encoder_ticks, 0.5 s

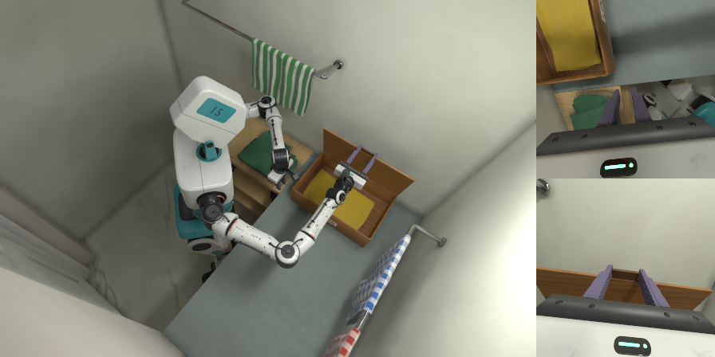R joints 92 44 -87 85 50 -1 -139, 720 -94 1225, 76 65 6, 65 -76 0, 60. L joints 98 1 -83 97 93 -100 46, 371 -58 1000, 10 5 -99, -75 -65 -11, 26. Torso joints 354. Base. Camera 93 -759 2303, 15 49 -86, 98 -21 5
3092,2552,1058,3019,2620,2038,462,60,3158,2061,1104,3148,3102,914,2575,26,354,0,0,2048

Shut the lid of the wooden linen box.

3036,2628,1110,3107,2591,2024,459,55,3159,2060,1104,3149,3102,914,2577,26,354,0,0,2048
